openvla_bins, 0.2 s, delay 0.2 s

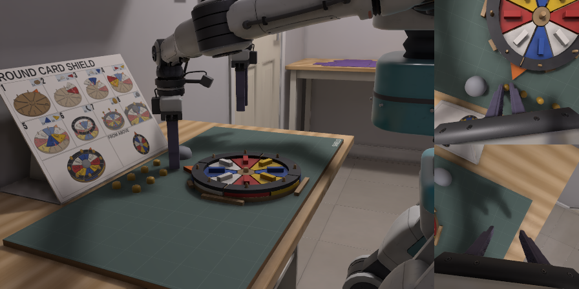R 76 -122 1275, 3 96 29, 17 -29 94, 71. L -103 42 1012, 2 96 29, 9 29 -95, 17. Base. Camera 359, -2 -96 -29

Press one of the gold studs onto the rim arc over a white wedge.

128 128 128 128 128 128 142 128 120 125 128 128 128 0 128 128 128
